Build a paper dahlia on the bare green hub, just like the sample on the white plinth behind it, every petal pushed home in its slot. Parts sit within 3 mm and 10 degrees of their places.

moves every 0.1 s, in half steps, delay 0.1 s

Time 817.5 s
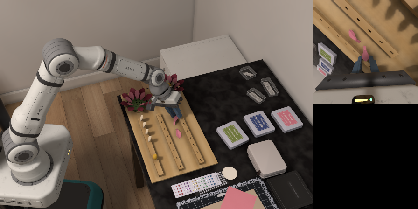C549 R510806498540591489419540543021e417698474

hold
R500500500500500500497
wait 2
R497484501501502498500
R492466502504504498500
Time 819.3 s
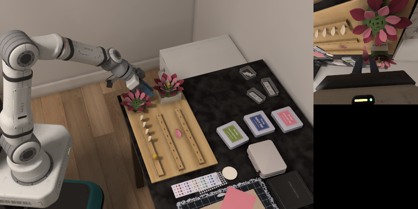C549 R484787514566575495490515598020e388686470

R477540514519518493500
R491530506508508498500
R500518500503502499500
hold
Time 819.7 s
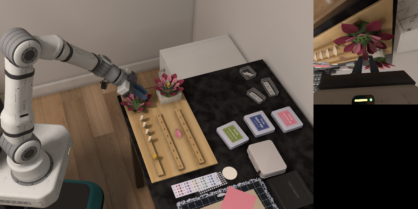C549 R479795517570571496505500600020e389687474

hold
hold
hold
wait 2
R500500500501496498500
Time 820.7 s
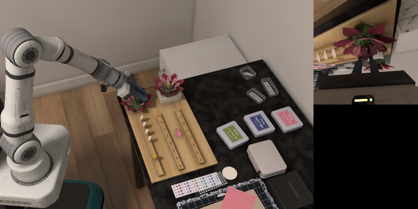C549 R479797517571570500501499600020e390687474

R500504500
R500506500
R500506500
hold
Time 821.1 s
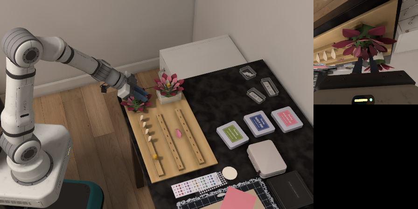C549 R479797517571570500501499600020e390687474

hold
hold
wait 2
R497500501
R497496501
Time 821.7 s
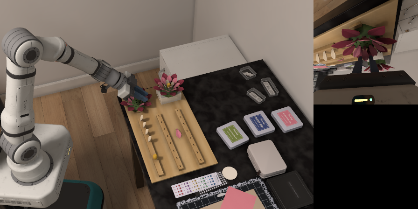C549 R479797517572570500501499600020e390688474

R500494500501500498500
R500494500500500496500
hold
R500498500501500498500
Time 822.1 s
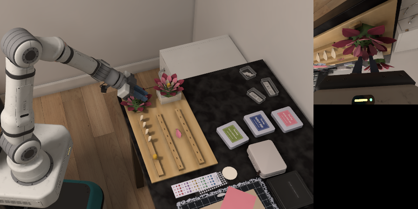C549 R479796518573569500500499600020e390687474

R500500500
hold
hold
hold
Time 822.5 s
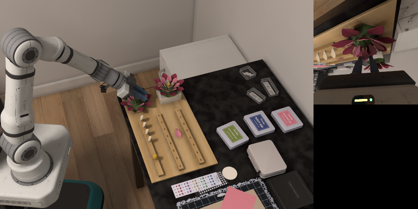C549 R479796518573568501501498600020e390687474

hold
R501502498501500503500
R499504497
R498504499
R499504502
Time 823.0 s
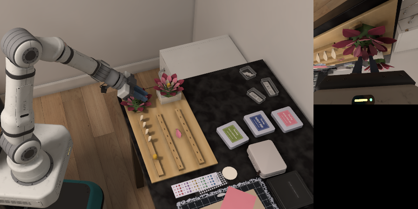C549 R479797517572569501501498600020e390687474

R500506500
R500506500
hold
hold
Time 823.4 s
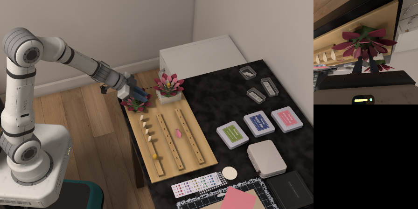C549 R479798517572569501501498600020e390688474

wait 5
R500500500501500503500
hold
hold
R498500499500500500503
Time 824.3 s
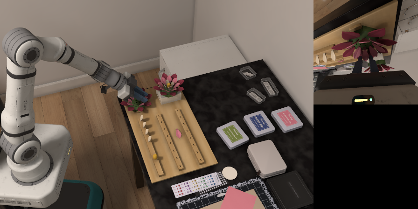C549 R479798517571570501501498600020e390688474

hold
hold
R496496500
R493492500500500500497
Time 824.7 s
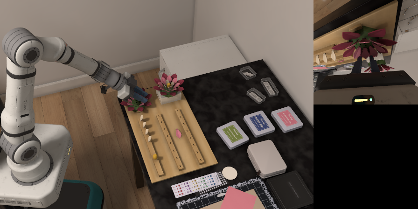C549 R478798517571570501501498600023e390687474

hold
R498498499500500500497
hold
R500500500500500500497
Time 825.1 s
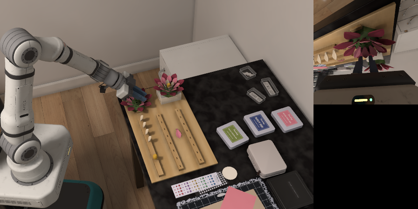C549 R477797517571570501501498600017e389687473

hold
R500500500500500500497
R500498500
R500498500500500500497
